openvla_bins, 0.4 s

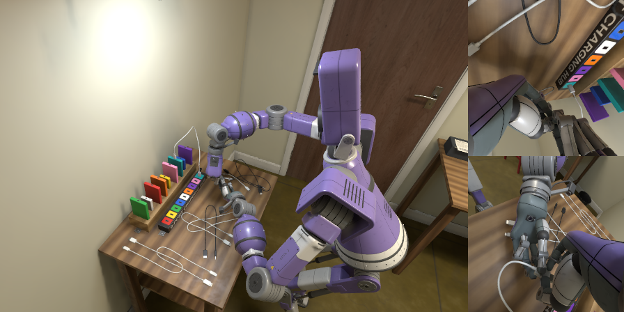R -75 96 1284, -4 49 87, -13 86 -49, 4, tips 18 33 107, 18 59 108, 7 45 63, -10 43 56. L -58 99 1278, -39 -84 39, 8 -45 -89, 1, tips 15 -39 124, 24 -55 125, 7 -56 126, -10 -41 60. Base. Camera 1049, 8 -74 -66

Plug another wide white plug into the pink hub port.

128 128 128 128 128 128 17 127 114 135 125 142 136 128 128 128 128 128 128 128 128 128 128 128 128 0 128 128 128 128 128 128 128 128 127 128 127 127 128 128 128
